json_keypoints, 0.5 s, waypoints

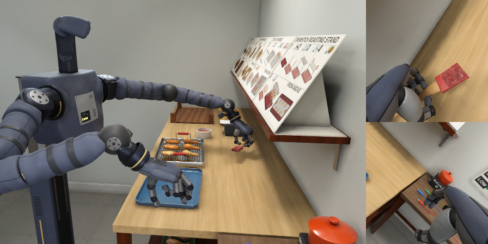R 585 -336 1068, 13 6 -99, 90 42 14, 54, tips 15 12 124, 23 81 125, 6 82 126, -10 40 66, -22 39 60. L 706 432 950, 0 0 -100, -94 34 0, 7, tips 18 -31 106, 18 -62 107, 6 -43 66, -10 -40 59, -21 -40 54. Base. Camera 804 -969 1471, -27 92 -28, 96 29 1
{"right": {"points": [569.1, -342.4, 1186.7, 551.2, -351.0, 1062.7, 617.8, -320.1, 1073.1], "thumb": [14.8, 12.0, 124.5], "index": [23.4, 80.5, 124.9], "middle": [6.4, 81.7, 125.5], "ring": [-10.0, 40.4, 65.9], "little": [-21.5, 38.8, 59.8]}, "left": {"points": [705.4, 432.3, 1070.4, 693.1, 436.9, 950.4, 718.3, 427.9, 950.5], "thumb": [17.6, -30.9, 106.4], "index": [18.1, -62.0, 107.4], "middle": [6.2, -43.5, 66.3], "ring": [-9.5, -40.1, 58.9], "little": [-21.1, -40.1, 53.5]}, "base": [0.0, 0.0, 0.000]}

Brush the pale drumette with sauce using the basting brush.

{"right": {"points": [569.5, -342.2, 1186.2, 551.6, -350.8, 1062.2, 618.2, -320.0, 1072.6], "thumb": [14.8, 12.1, 124.5], "index": [23.4, 80.7, 125.0], "ring": [-10.1, 40.6, 65.6], "little": [-21.3, 38.7, 59.8]}, "left": {"points": [705.1, 433.2, 1077.3, 695.8, 436.3, 957.3, 714.6, 429.6, 957.3], "thumb": [18.4, -36.0, 103.8], "index": [18.9, -56.6, 104.9], "middle": [6.2, -44.5, 62.7], "ring": [-10.5, -41.8, 56.4], "little": [-21.0, -40.9, 52.2]}}
